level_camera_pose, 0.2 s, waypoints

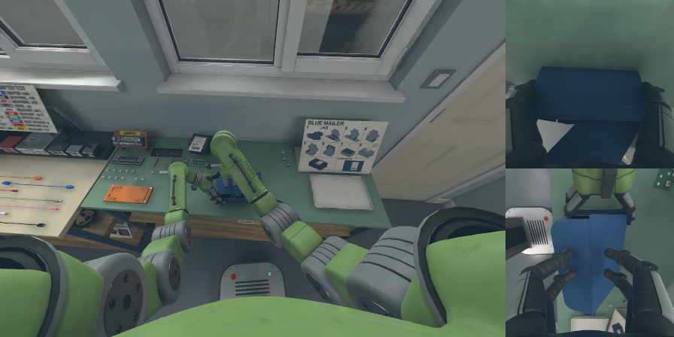R -95 667 389, 0 100 5, -7 -5 100, 44, tips 18 -30 147, 18 30 147, -18 30 146, -18 -30 147. L -159 808 413, 64 77 7, -11 0 99, 126, tips 19 80 143, 18 -81 142, -18 -84 140, -18 85 139. Base. Camera 848, 0 83 56, 100 0 0
R476667347500600505493495600044t500500500i500500500m500500500r500500500 L460702353564577507489500599126t500500500i500500500m500500500r500500500 B500500500

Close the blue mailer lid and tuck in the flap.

R476669347499600505493495600044r500501500 L460703353564577507489500599126t500491504i500510504m500513506r500486506
